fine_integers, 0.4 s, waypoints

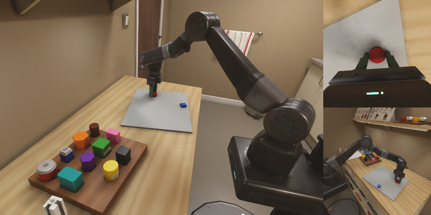R 595 -431 25, 0 0 -100, -13 -99 0, 51. Camera 384 537 497, 13 -86 -50, -98 -20 8
59492,-43096,2461,-31343,2049,50,5064

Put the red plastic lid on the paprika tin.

62775,-28930,6997,-31342,2050,52,3952
